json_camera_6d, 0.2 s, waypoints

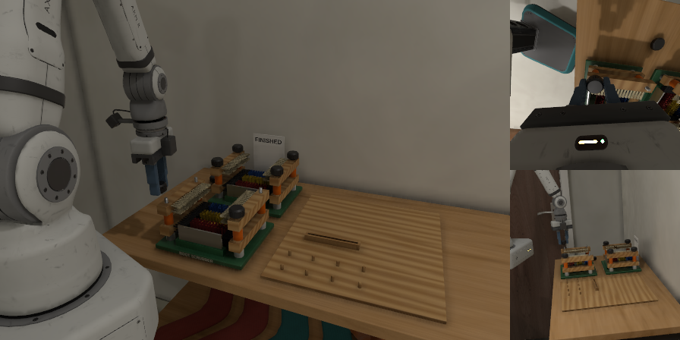R -211 35 830, 2 92 38, 19 -38 91, 31. Camera 491, -2 -93 -38
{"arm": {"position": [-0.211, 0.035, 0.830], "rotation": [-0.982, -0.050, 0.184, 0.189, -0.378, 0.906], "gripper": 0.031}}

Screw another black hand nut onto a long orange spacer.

{"arm": {"position": [-0.196, 0.042, 0.830], "rotation": [-0.981, -0.050, 0.185, 0.190, -0.378, 0.906], "gripper": 0.000}}
